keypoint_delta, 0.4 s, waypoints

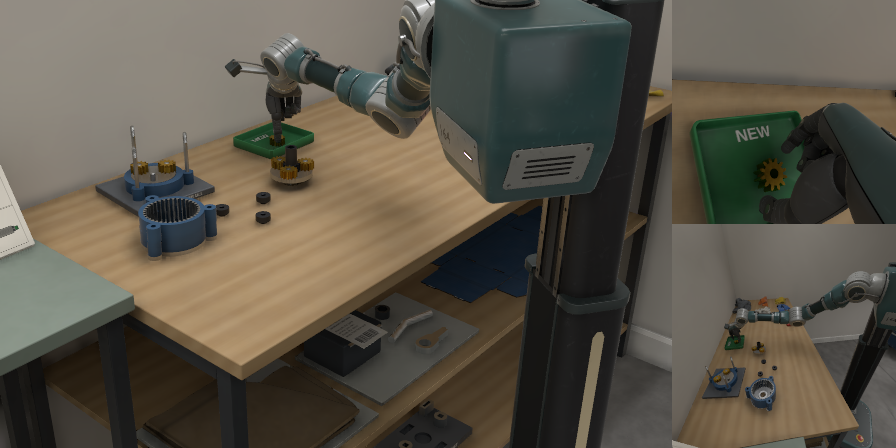R -124 697 1818, 0 100 0, -10 0 100, 31, tips 15 15 124, 15 78 125, 7 43 74, -10 41 66, -21 39 60. Base. Camera 731, 0 45 89, 100 -1 0

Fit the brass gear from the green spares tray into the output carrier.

R500518500498500504501500495t500500500i500500500m500500500r500500499l500500500 B500500500
